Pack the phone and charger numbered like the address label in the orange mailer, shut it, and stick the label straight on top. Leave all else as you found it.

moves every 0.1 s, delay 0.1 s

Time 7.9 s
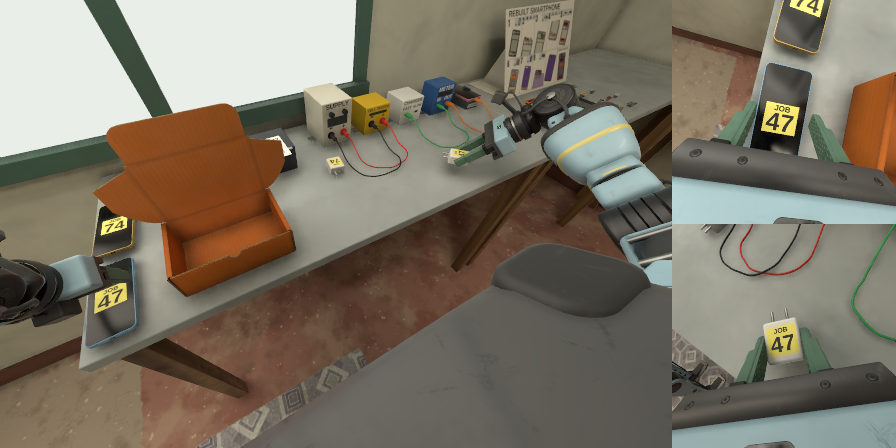C550 R587602396437574523535500594041e618570306 L399602298475587543587500550083e383580208

hold
hold
hold
L501502498
L502504496
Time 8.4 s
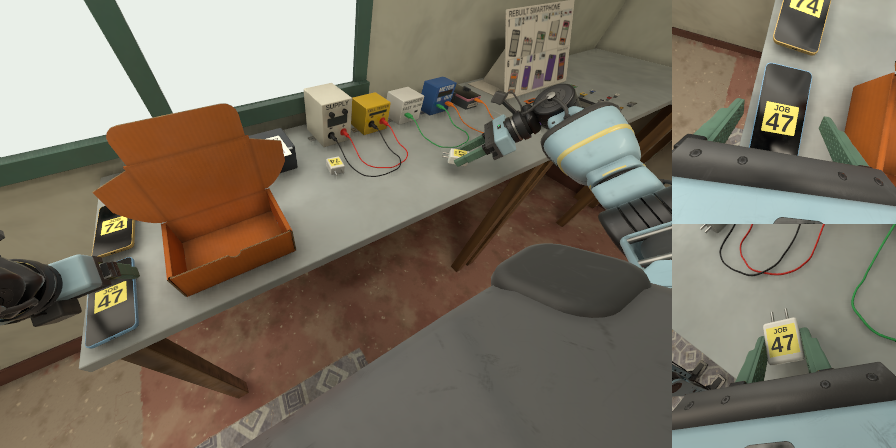C550 R587602396437574523535500594041e618570306 L399602298475587543587500550098e383580208

L502508495
L502511496500499500500
L501514499
L498514503
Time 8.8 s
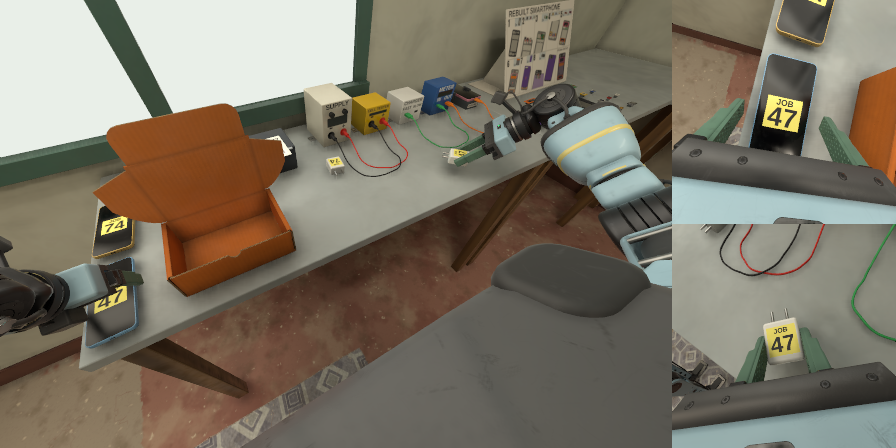C550 R587602396437574523535500594041e618570306 L399607296474587543586500551098e384582206

L497512505
L498508504
L499504502
hold
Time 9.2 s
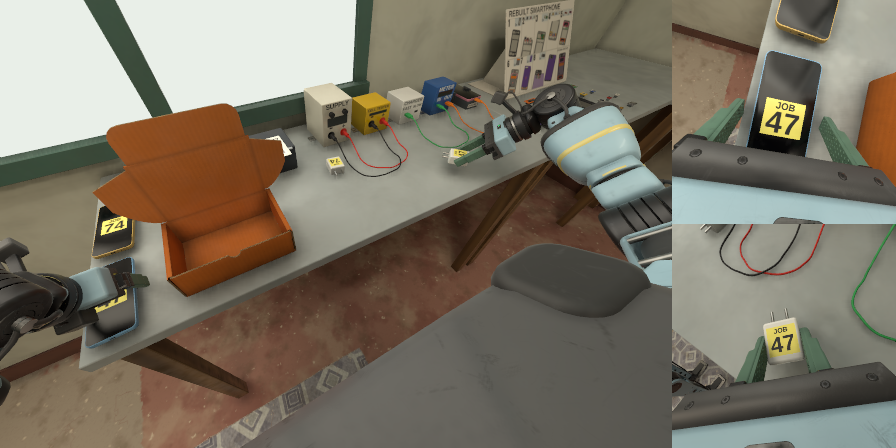C550 R587602396437574523535500594041e618570306 L398610298474587543586500551098e384583206

hold
L500500500500500500468
hold
hold
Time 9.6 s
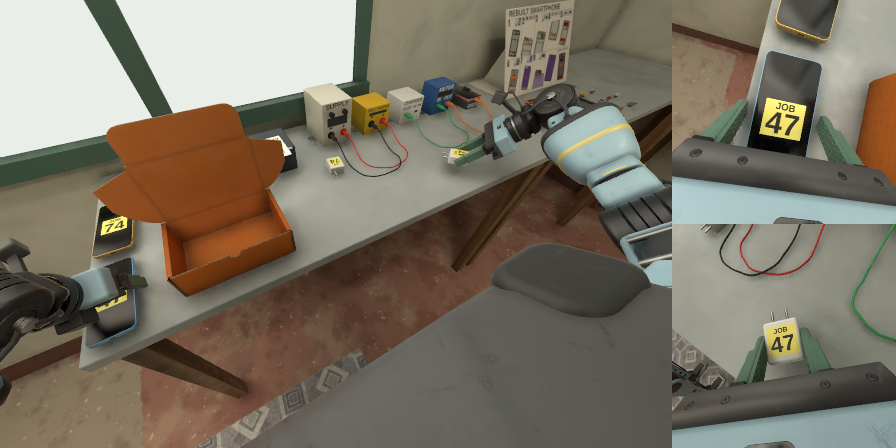C550 R587602396437574523535500594041e618570306 L398611298474587543586500551076e384584206

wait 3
L500501501
L500501501500500500490
hold
L500498500
L500493500
L499485500
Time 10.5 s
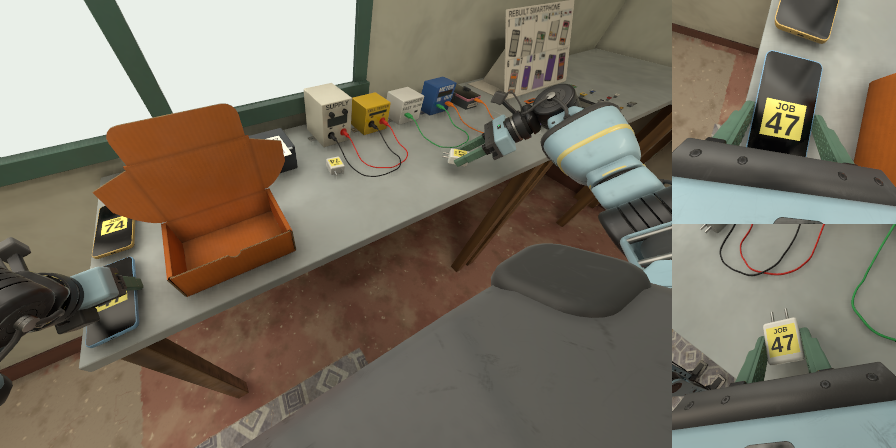C550 R587602396437574523535500594041e618570306 L399611298474587543586500551074e384584207

L500481500
L500482500
L500487500
L500493500
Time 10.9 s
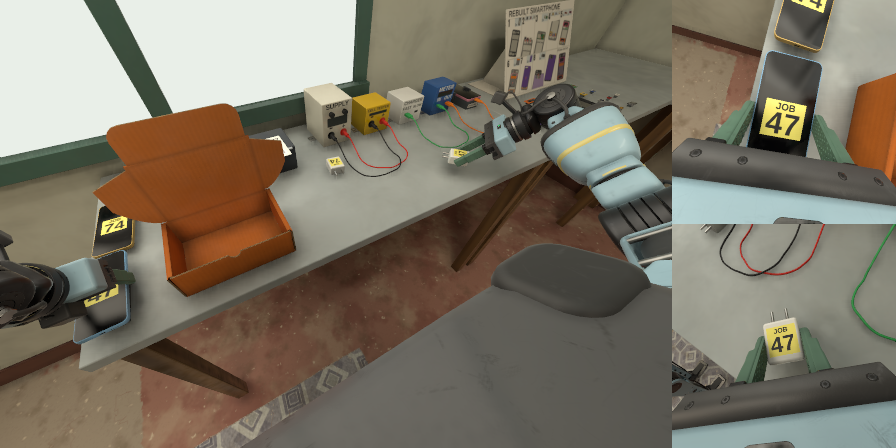C550 R587602396437574523535500594041e618570306 L398603298474587543586500551074e383581209

hold
hold
hold
R498497499 L501496500500501500500
R494493497500499500500 L501492499500503500500
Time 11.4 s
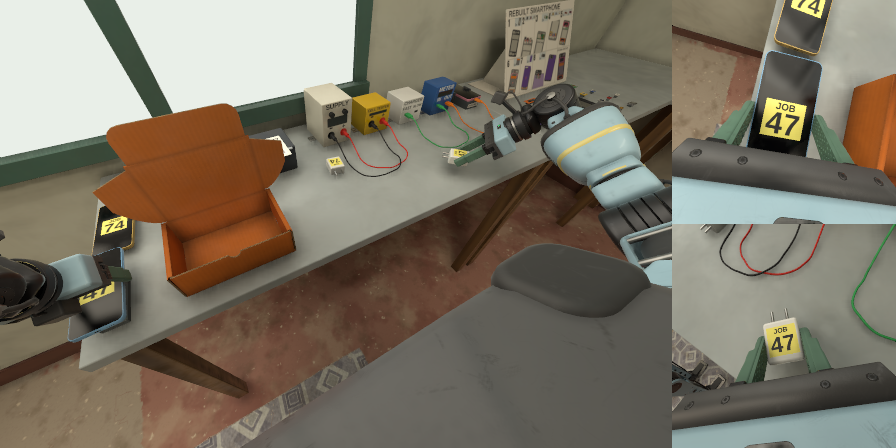C550 R587602396437574523535500594041e618570306 L398602298474587543586500551074e383581209

R485490492500497500500 L502489498501507500500
R476490487500495500500 L504488498500511500500
R465491481500493500500 L507488497500516500500
R457492478500491501500 L508488497500520500500
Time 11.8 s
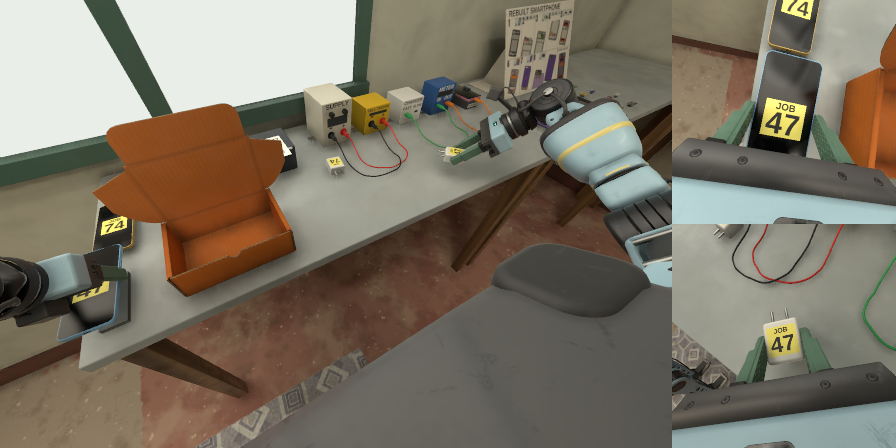C550 R580599393437575521531500595041e619569305 L399598298479587545591500542074e382579208

R452493475500490501500 L508489495500523500500
R451493474500490500500 L509490495500524500500
R450494474500490500500 L511491496501523500500
R451494475500490501500 L512491499500523500500
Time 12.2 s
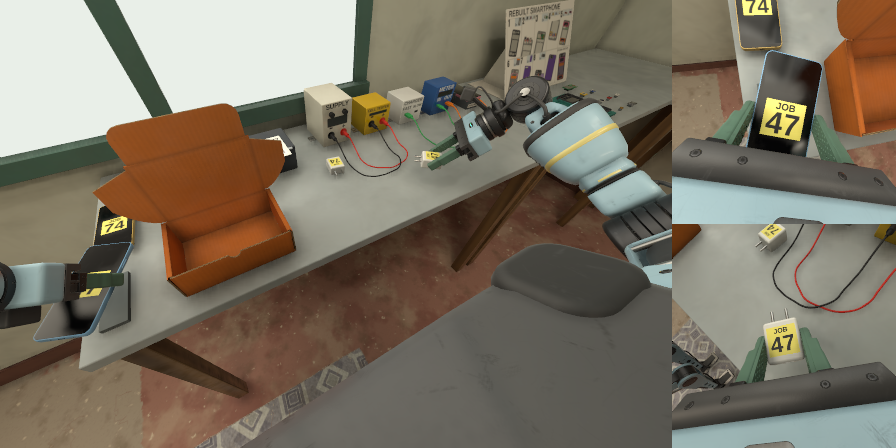C550 R560596383434575512518500598041e619571304 L403594296495587549600500510074e379575203

R450495475500490501500e484512508 L517493504500523500500
R450494474500490500500e480513510 L522495511500522500500
R451494475500490500500 L529497518500521500500
R452494475500490500500 L533498524500521500500
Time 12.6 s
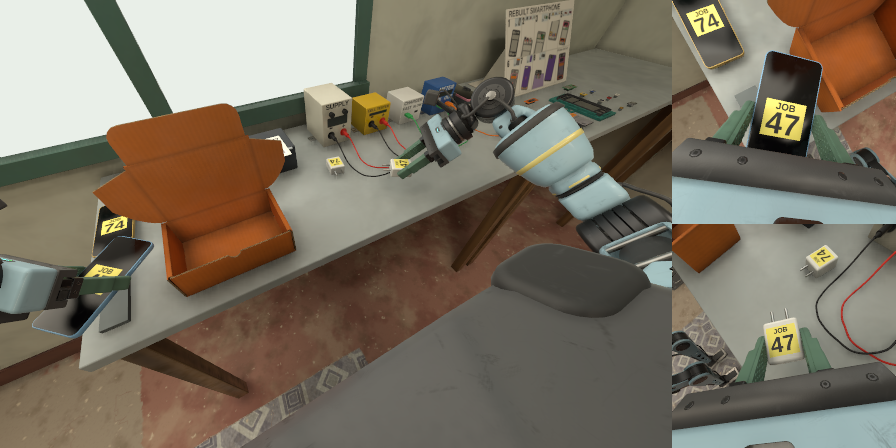C550 R536593370433574501501500600041e611577309 L412591299514587548596500472074e380574209

R451495475500490500500 L536499527500521500500
R450494475500490501500 L537500528500521500500
R451494475500490501500 L536499528501521500500
R451494474500490500500 L536499527501521500500
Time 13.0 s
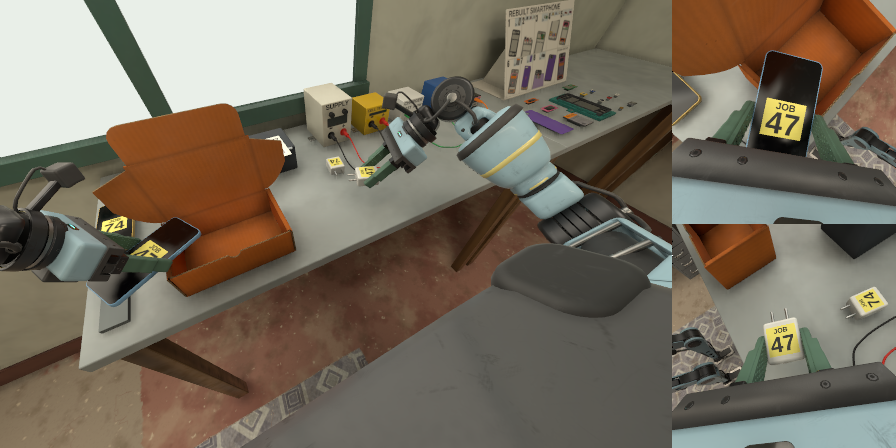C550 R517591361434574492488500599041e602580313 L426591309527587542584500447074e385574221

R452495474500490500500 L536499527500520500500
R453495474500490500500 L536499527500520500500
R458496477500491500500 L532499524501518500500
R464497480500493501500 L527500520501515500500
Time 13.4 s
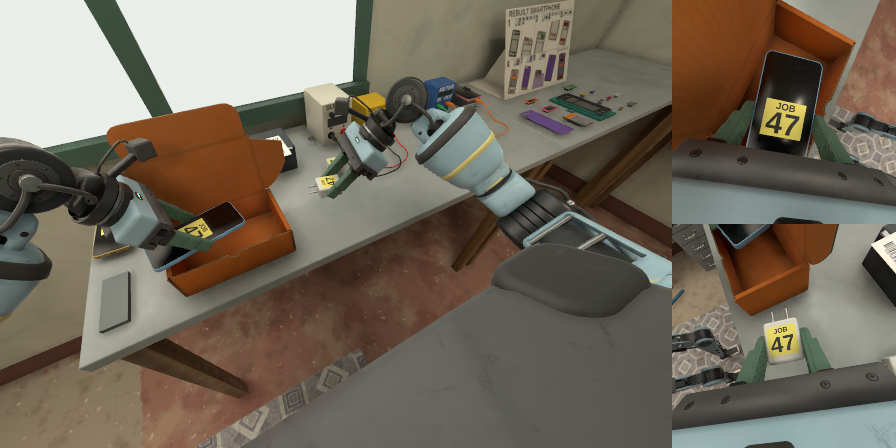C550 R493589348436575481471500596041e583582319 L443590323540587530561499421074e397571241

R474498486500495501500 L519499514500511500500
R484499491500497500500 L512499508500507500500
R493500495500498500500 L506499504501503500500
hold
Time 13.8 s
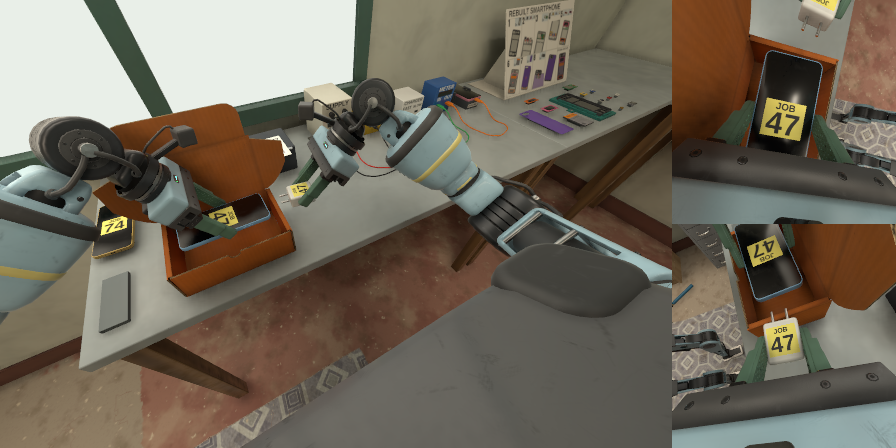C550 R483588343438574476465500594041e576582321 L450590328544587524548500413074e402569247

L500499500500500500500
hold
L499501500
L499505499
L499512499
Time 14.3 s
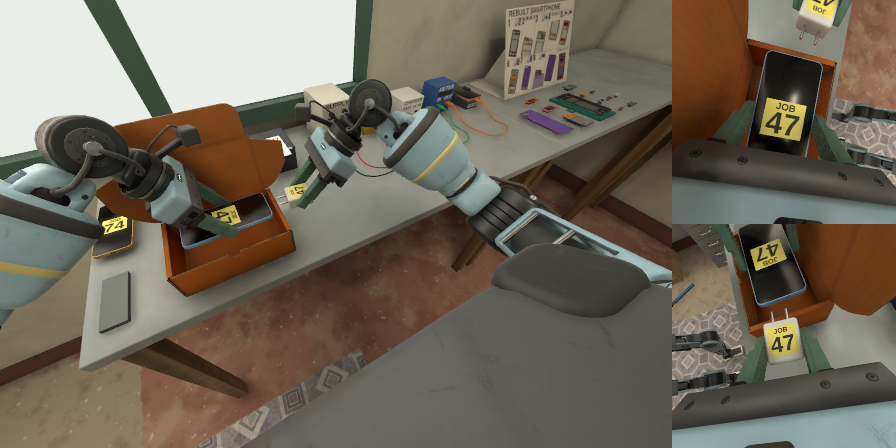C550 R483588343437574476464500593041e576582321 L451591328544586524548500412074e403569247

L499520500
L499528500
L499532500
L500530500
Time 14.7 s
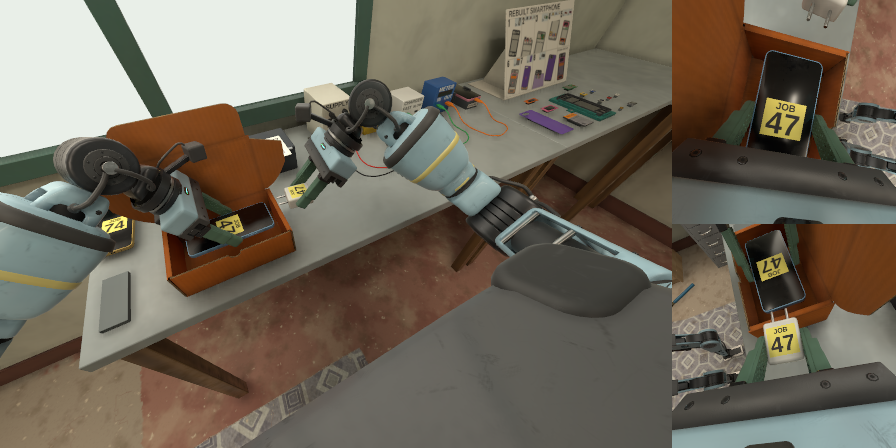C550 R483588343437574476464500593041e576582321 L450599328544587524548500412074e403573245

L500525500
L500519500
L500511500
L500506499500500500510
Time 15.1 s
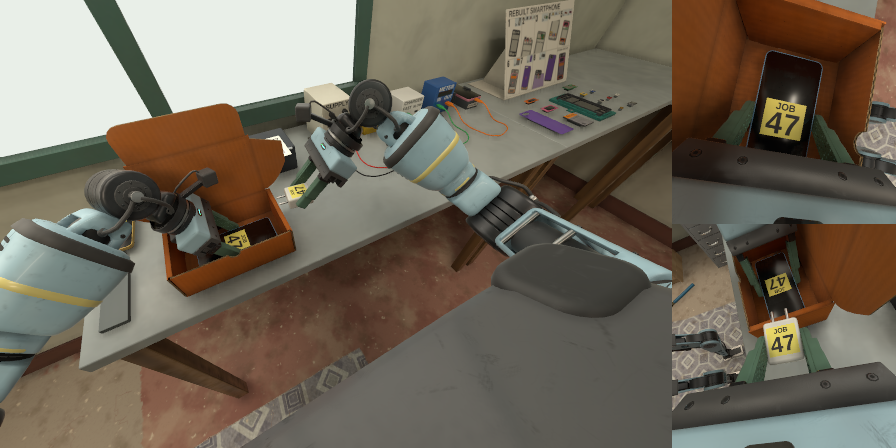C550 R483588343437574476464500593041e576582321 L450610328544586524548500412074e404578243

L500503499
hold
hold
hold
hold
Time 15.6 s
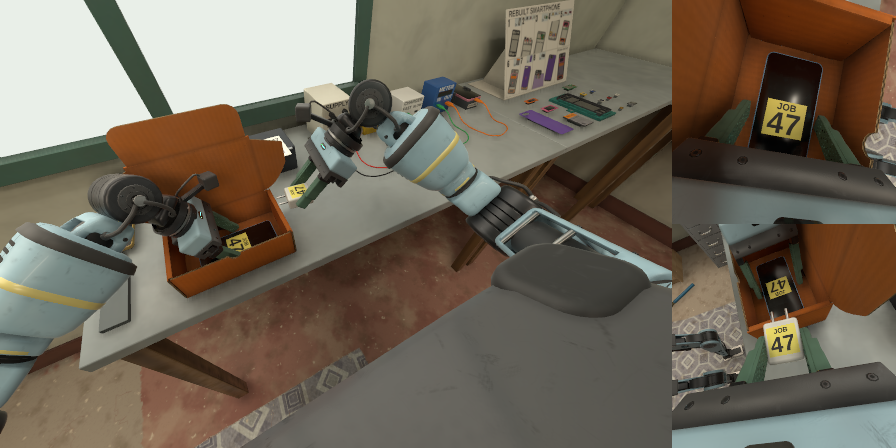C550 R483588343437574476464500593041e576582321 L450611328544586524548500412084e404579243

L500497499
R499500500 L500489498500500501494
R498499500 L498477498500500501500
R496499498 L494469497499500501480
R487500494e488503500 L486464493498500503500
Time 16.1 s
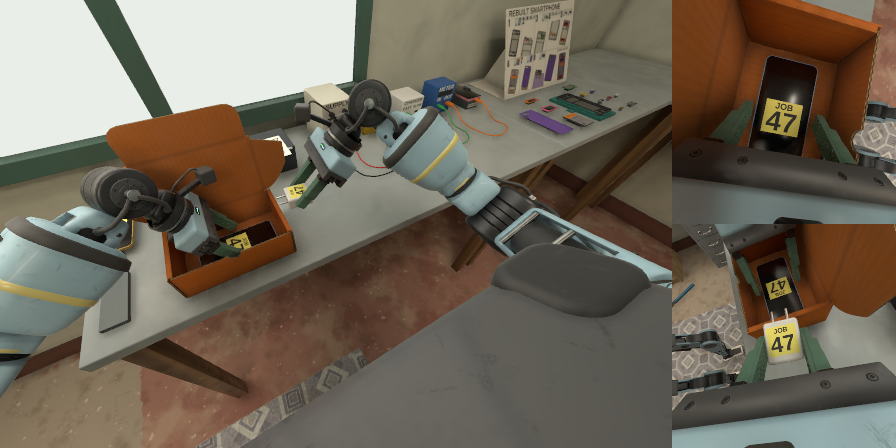C550 R482588343437574476464500593041e575582321 L449605327543587524548500412071e402575244

R475500490e479504500 L478462488497500505481
R462500485 L469462482496500507500
R454500481500501500500 L463462479495500509486
R450500478 L460462478494500510500
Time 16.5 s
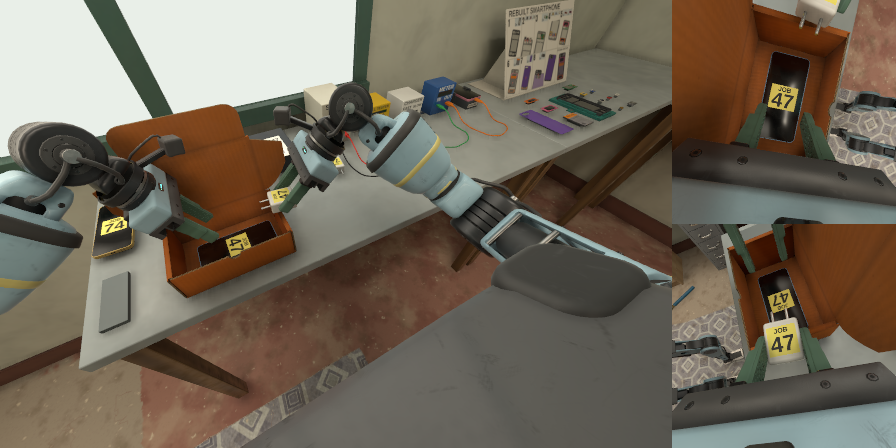C550 R472589339437574476464500593041e567583321 L441590323537590521549500413045e397567243

R450500479 L461462481494501510494e484462494
R454503480 L463463490494501511500e487450496
R460508483 L465465500494500511500e495446501
R472516488 L468468511494500510500e507448510
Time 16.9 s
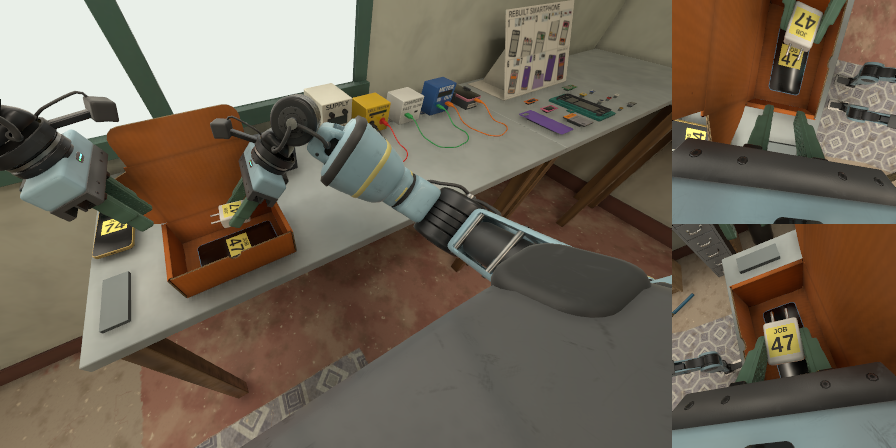C550 R449590329438575476465500594041e547583319 L422572315521597512548500412028e390544241

R484524494 L472474519495500509500e517458517
R494529498 L479484522496500508500e522473519
R498530499 L485493520498500505500
R500524500 L491498513499500503500
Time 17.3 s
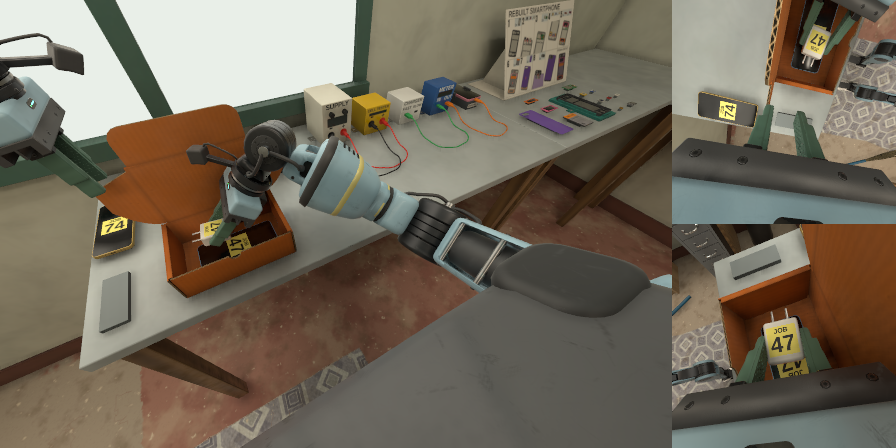C550 R442601326437574477465500594041e545587316 L410563323509599505548500412028e398531249

R500519500 L495501507
R500511500
R500506500500500500515
R500502500
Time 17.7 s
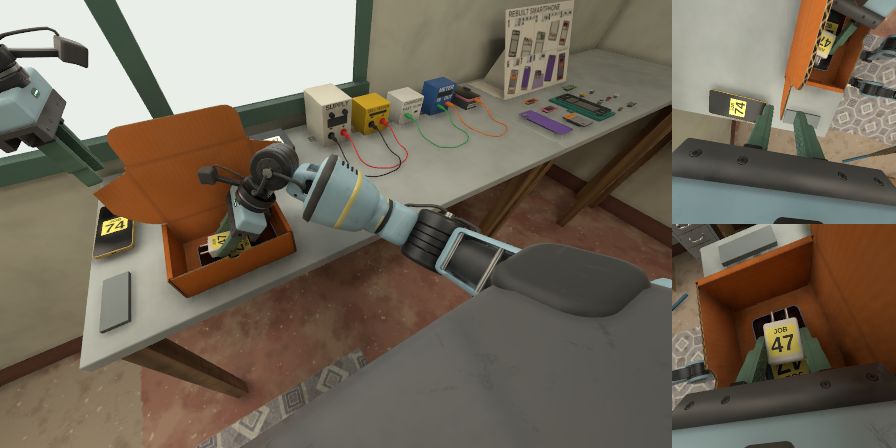C550 R442608326437574477465500594041e546589314 L409562326508600504548500412028e400531250

hold
L500500500
hold
hold
R501493500
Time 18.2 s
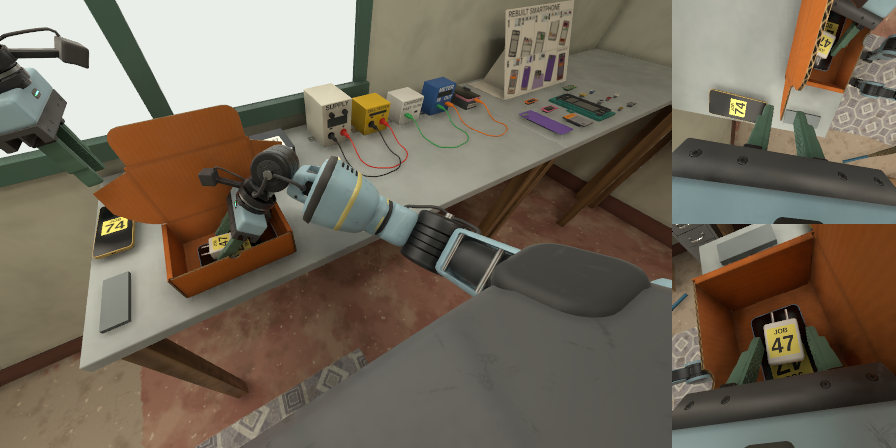C550 R442608326437574477465500594056e546590314 L409563326508600504548500412028e400531250

R502486501500500500495
R507476504501500499500
R513469507501499496488
R523464512503498493500e503478515
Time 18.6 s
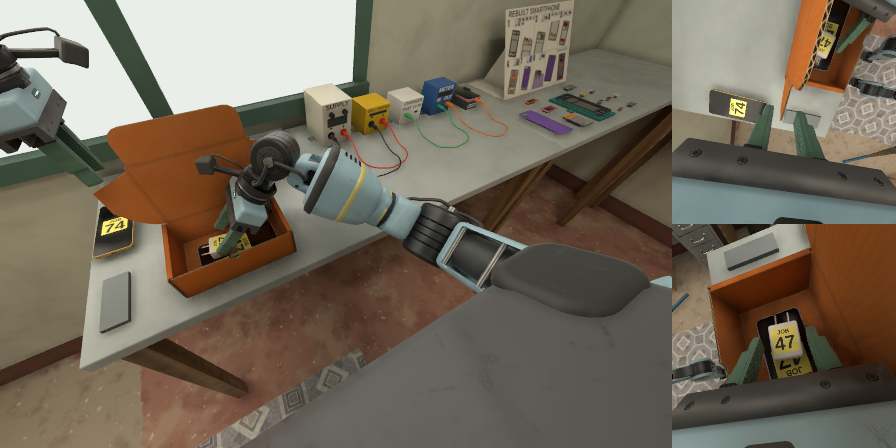C550 R445599328439576477464500593056e547585318 L409563326508600504548500412028e400531250

R533463516505497489481e506473517
R541463520507497486500
R545462523508496484494
R542464524507496483500e511450519
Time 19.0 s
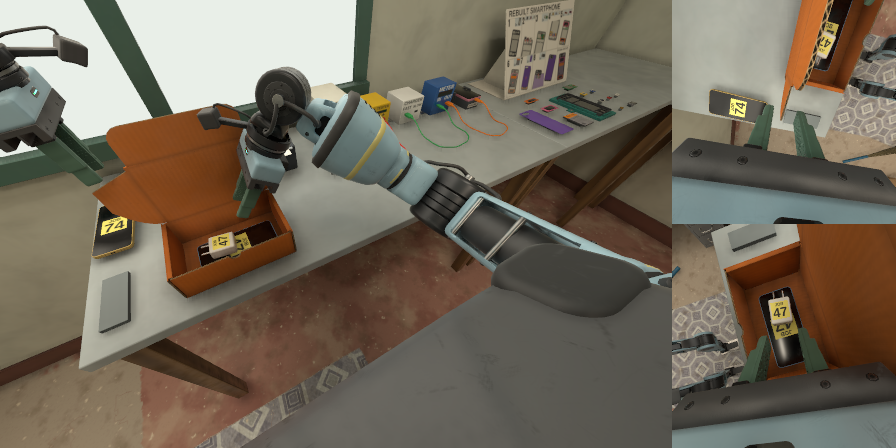C550 R460584335453586482461498592032e549575323 L409562326508600504548500412028e400531250

R535464527507496483496e509439518
R523464532508496483500e498433512
R511467536508496483500e483433504
R500475535507497485500e474443496
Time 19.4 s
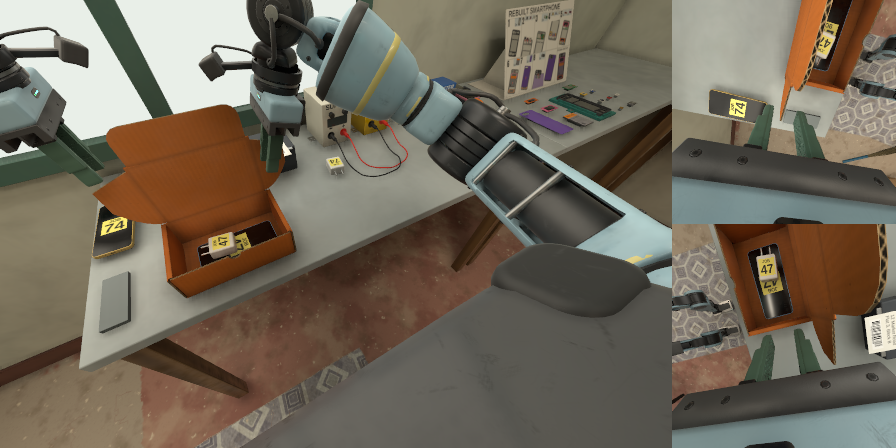C550 R472568347477597490455499589027e552551330 L409562326508600504548500412028e400531250

R494484532505498489500e470456491
R493492524503498493500e475473490
R494499515502499497500e483486494
R496502507
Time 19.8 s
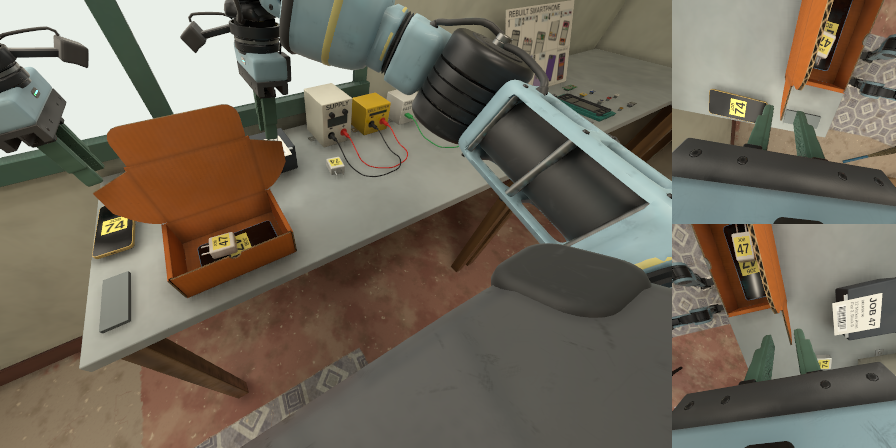C550 R471562360492600495452501588027e539530327 L409562325508600504548500412028e400531250

R498501502501500500500
R500500500
hold
hold
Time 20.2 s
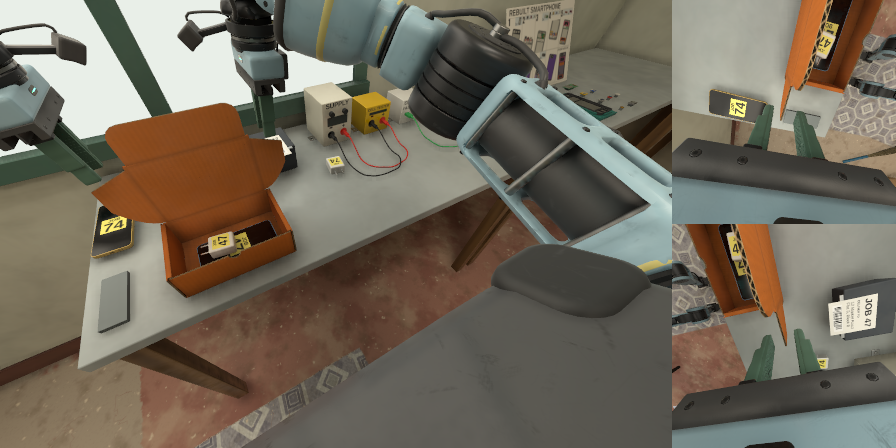C550 R470561360492600496452500588027e539529327 L409562325508600504548500412028e400530250

hold
R500503500 L500503500
R500507499500501500500 L500507500499500500500
R499513498500502500500 L500514500
R499517498499502500489 L501519500499500499488
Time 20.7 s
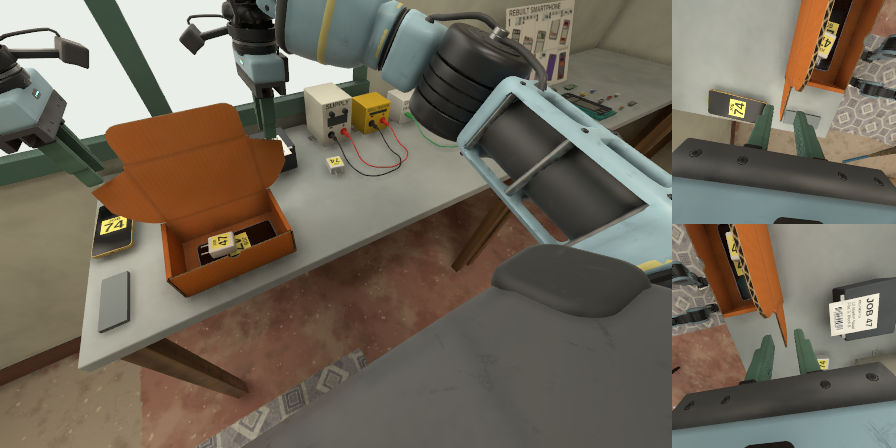C550 R470563360492600496453500588027e539530327 L409563325508600504548500412028e400531250

R499521498 L501521500
R498520498500500500490 L502521500500501500488
R499516499 L502517500
R499511499 L501512500500500500500
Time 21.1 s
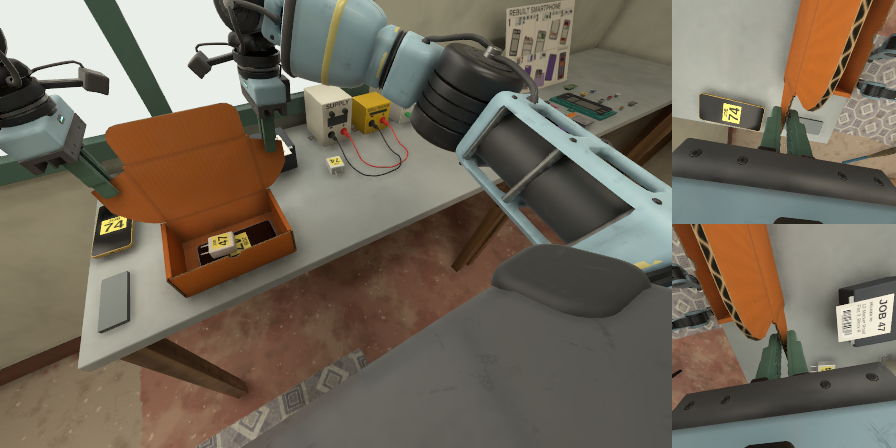C550 R470572359492600496454500589008e541535328 L409573325508600503548499412008e399537249

R500506500 L501507501
R500503500
L500501500
hold
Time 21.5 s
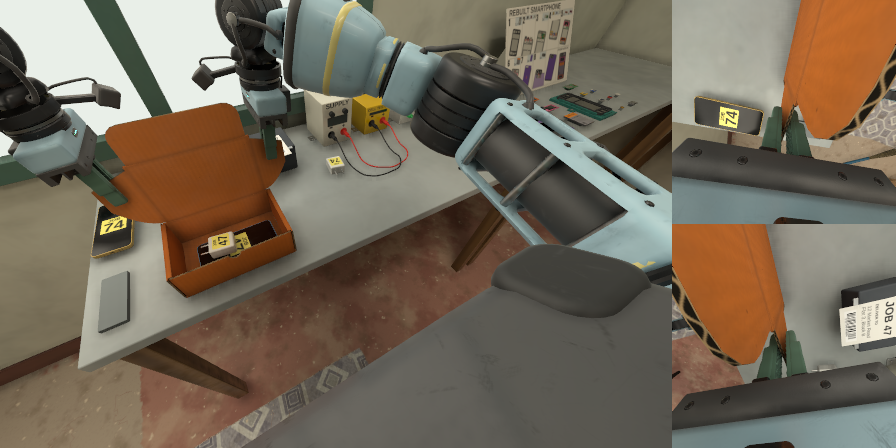C550 R470574359492600496454500589008e541536328 L410575326508600503548499412008e398538250

hold
hold
R500500500500502500497 L500499500500499500497
R500500499500504500500 L501499499500497500500
R501500497500508500500 L502500497501492500500
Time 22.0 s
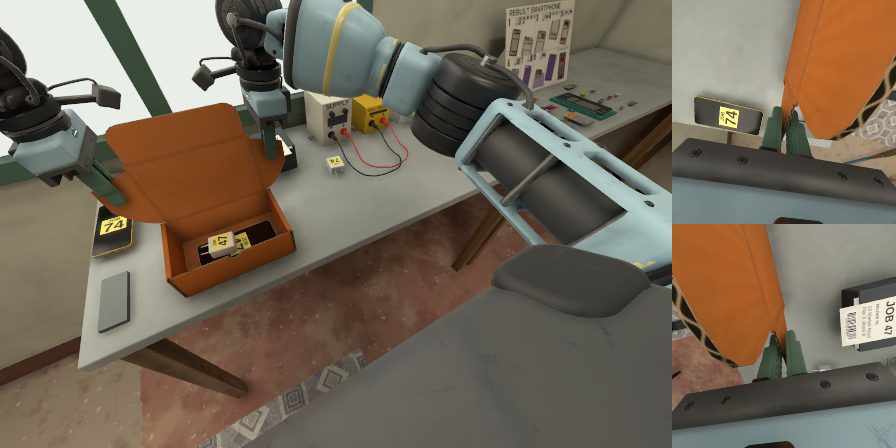C550 R470574359492600496455500590003e541536328 L410576326508600503548499412005e398538249

R502500495501513500500 L503500496501486500500
R502500493501521500500 L505500495501479501500
R502500491501527501500 L507500493502473501500
R501500489502531501500 L509500493503469500500
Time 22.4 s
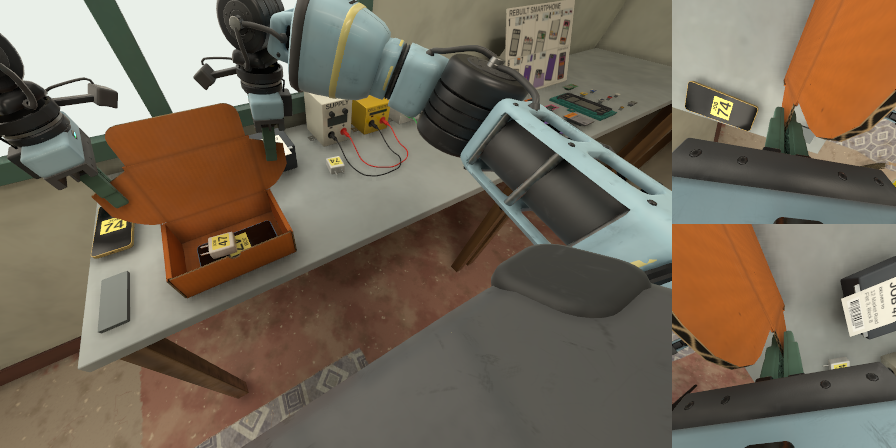C550 R471574357491600499480499598003e546537329 L411576323506600506569501428003e395539246

R501501488501533501500 L509500493503467500500
R499501488501533502500 L510500494503467500500
R498501488502534503500 L511501495504466500500
R497502487502534503500 L512501496505466499500
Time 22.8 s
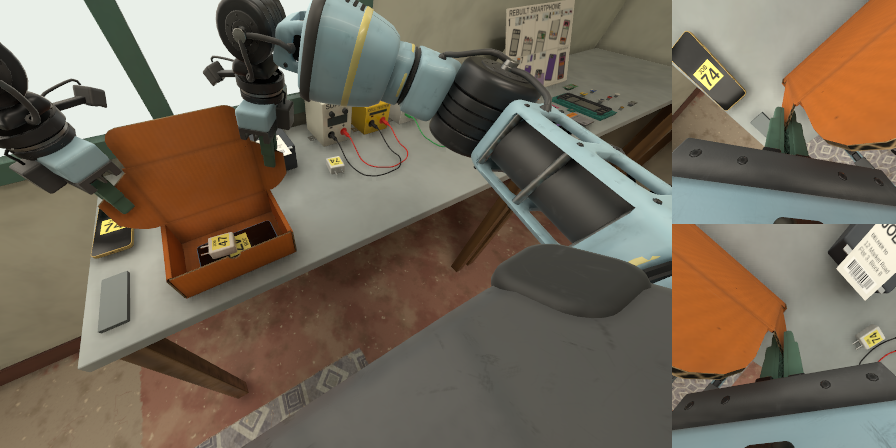C550 R471575352489599507528496596003e550538330 L415576320500599512595503469003e392540243

R497502487502534504500 L512501497505466499500e498500497
R496503487503533505500 L512502498507467499500e499499499
R495504488504532507500 L512502498508468499500
R495505488505531508500 L513504498510469499500
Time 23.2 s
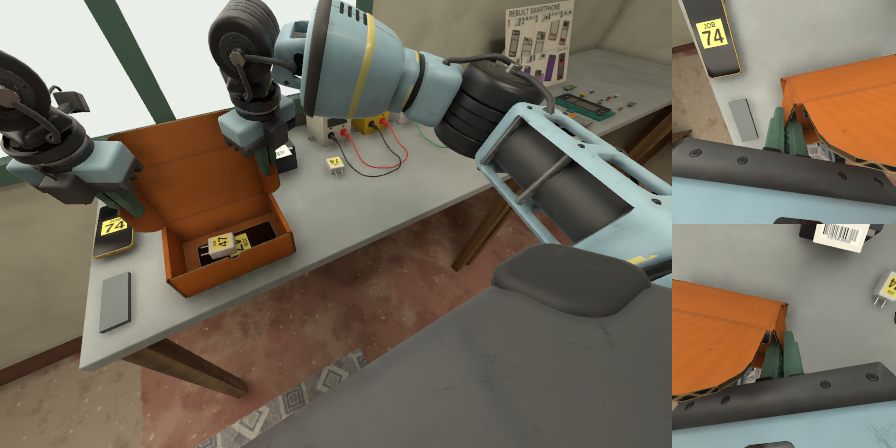C550 R469576347488598518571496570003e551540331 L420578319493598519598504519003e390542242

R496505489506528509500 L512504498511472500500
R498507489508521511500 L511505496513478501500
R500508489510515511500 L510506495515484502500
R502510489513508510500 L508508493516491505500
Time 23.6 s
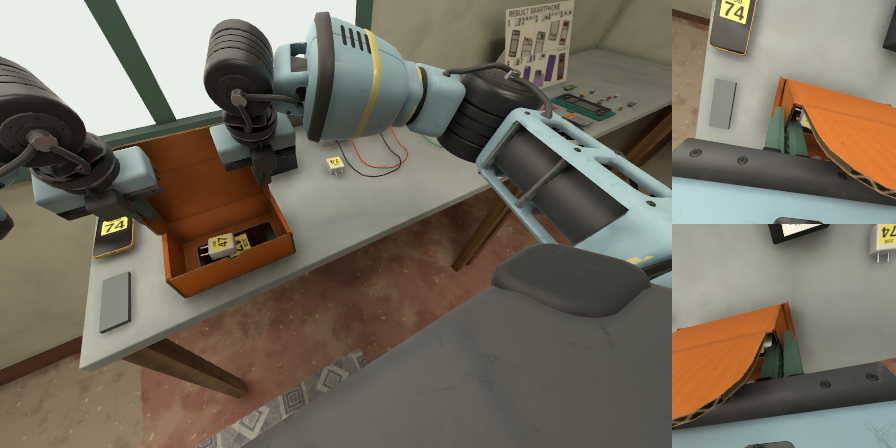C550 R468578343484593532591502542003e552541331 L424579318483594530586499552003e390544240

R503512490515502509500 L506509493516497507500
R505514492517497507500 L504511492515502510500
R505514493517494506500 L503511492514505512500
R505514494517493504500 L502511493513506512500
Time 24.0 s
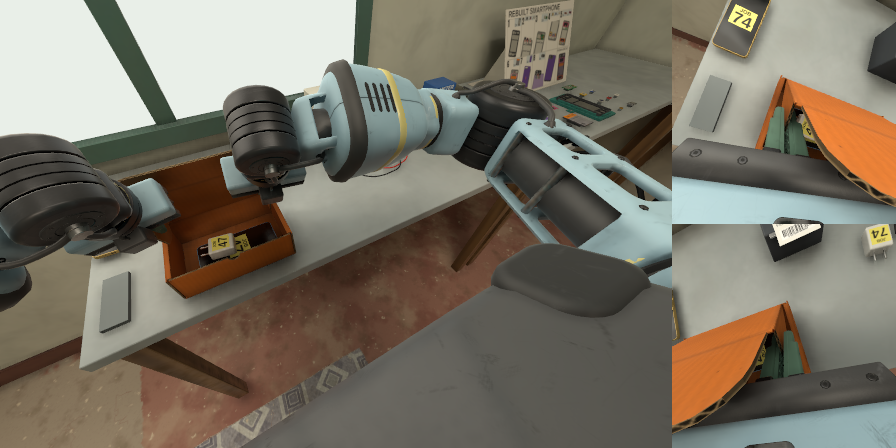C550 R470582339472579555592505539003e559546332 L426584314470579553583495556003e386550235

R505513496515493502500 L501510494511507512500
R503510497511494500500 L501508496507506510500
R502507498506495499500 L501505497504505507500
R501504499502497499500
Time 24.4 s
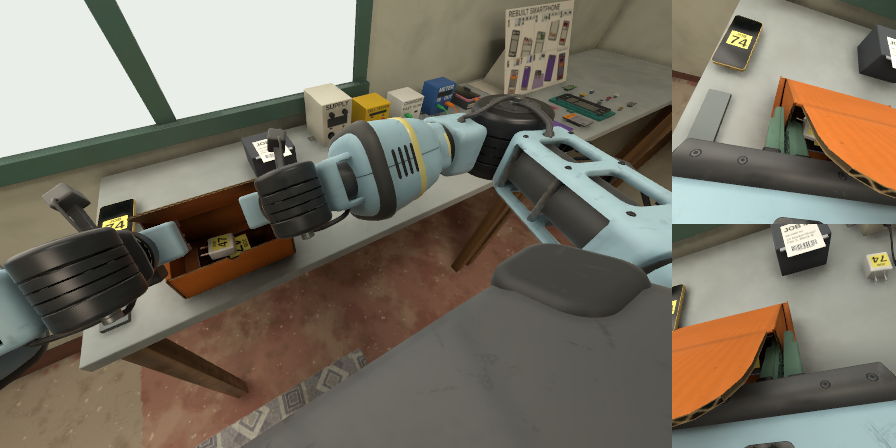C550 R472586338465565567589500546003e561549332 L427588312464566566587500549003e384553232

R500503499500499499500
L501500501
hold
L501500501499500500518
hold
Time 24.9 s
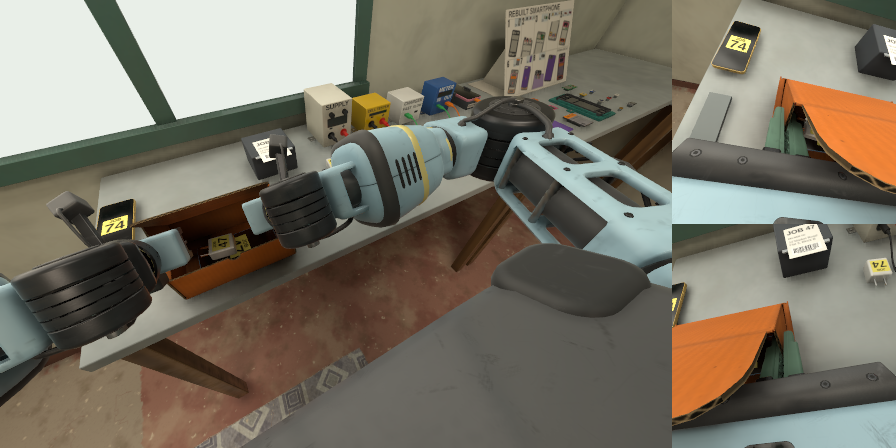C550 R472587337464564568588499548003e562549331 L427588311463564567588502547003e384553231

L500500500
hold
L500499499
L502496497e499496500
L504493492500501500500e497493498
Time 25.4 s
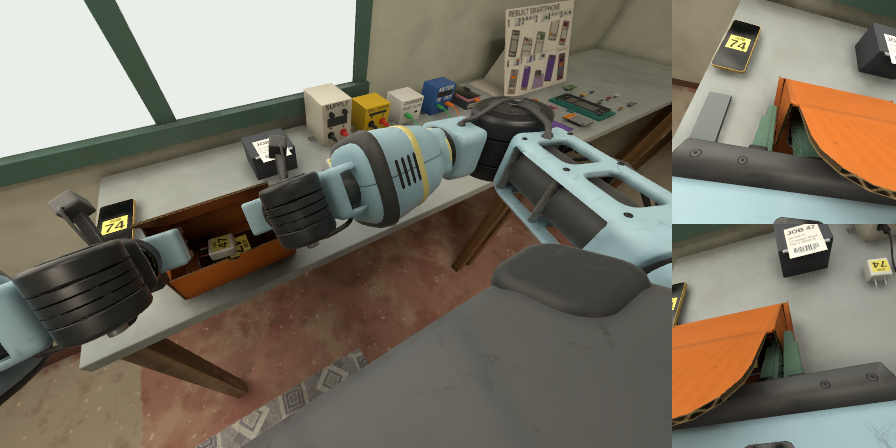C550 R472587337464564568588499548003e561549331 L427588311463565567588502547021e384552232

L506487486500502500500e496491496
R500502500 L507482481500505501500e493489491
L503479480499514501500
L497481481498523501500
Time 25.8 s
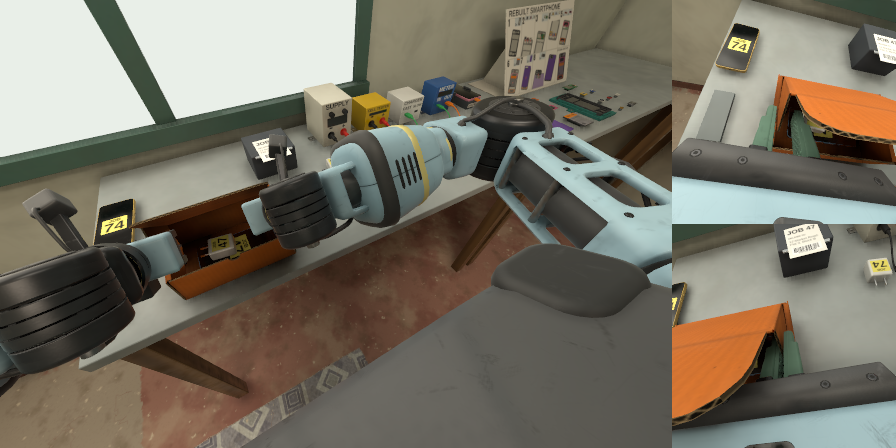C550 R472586337464564568588499548003e561549331 L430581304467564569591503541021e380547226

L490482482497532502500
L487485484497537503500e477482427
L488487487499535502500e486483436
L491488491501531502500
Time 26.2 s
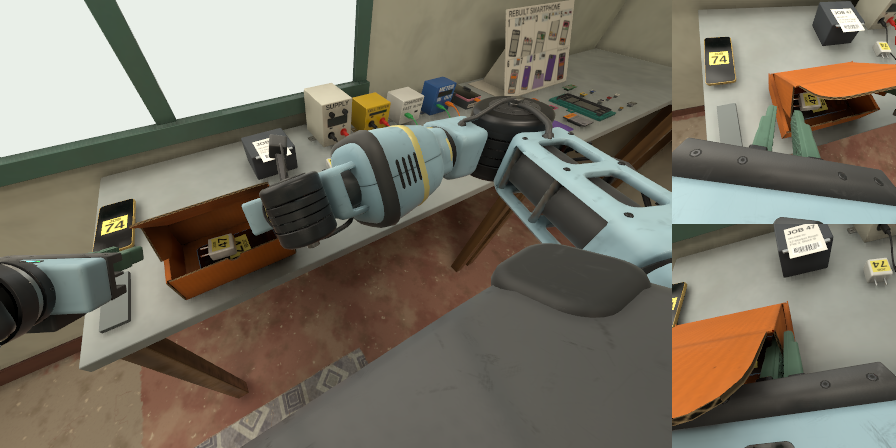C550 R472587337464564568588498548003e562550332 L426574297500567575600506494021e372541199

L493490493501528502505
L495490495503526501500
L497491498507526500500
L498492500508525500500
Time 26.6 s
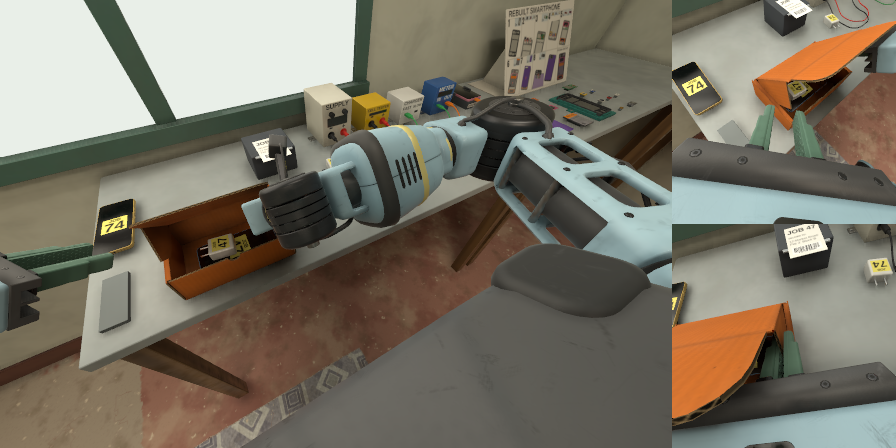C550 R472586337464564568588498548003e561549331 L424570294527565571591508459026e371540189

L499492501509525501500
L501492502512525500500e500519500
L502492503514526499500e501528507
L503493503516526499500e502530510
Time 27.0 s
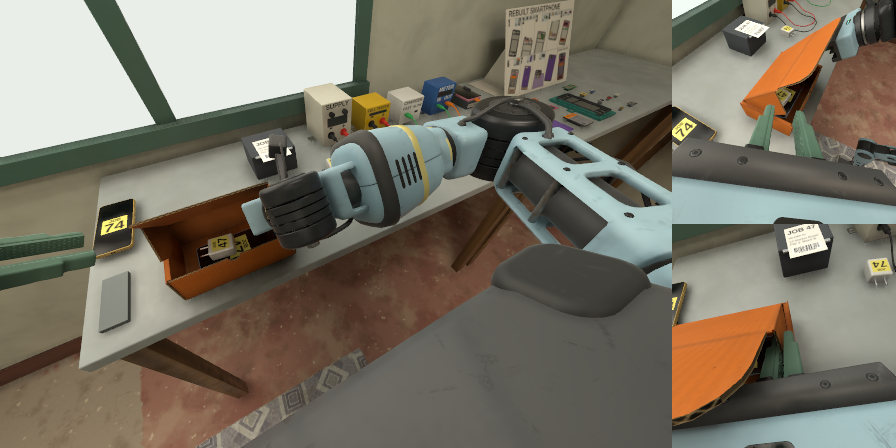C550 R472586337464564568588498548003e561549331 L423565295555553565567518428026e371548187

L506494504521524498500e504530511
L508496505526522496500
L511497506532519494500
L514499507535516492500
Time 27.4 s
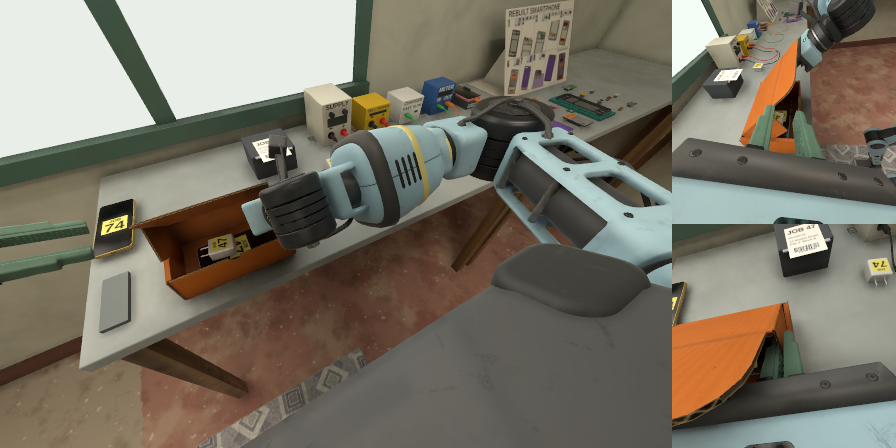C550 R472587337464564568588498548003e561549331 L425563296576534556544538418026e372558191

L518500509529512492500
L521500510521508494500
L523500512512504497500
L523500512
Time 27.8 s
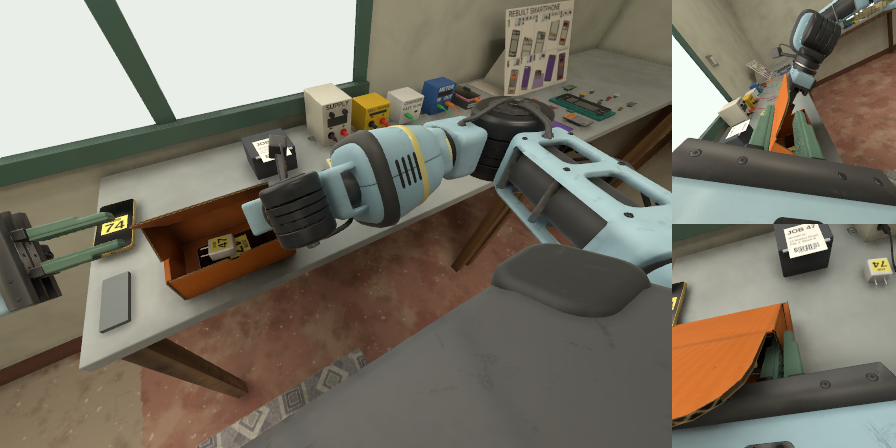C550 R472587337464564568588498548003e561549331 L434563301588501548535567434026e379577200

L518500510
L512500506500500500495
L506500503
L502500501500500500495
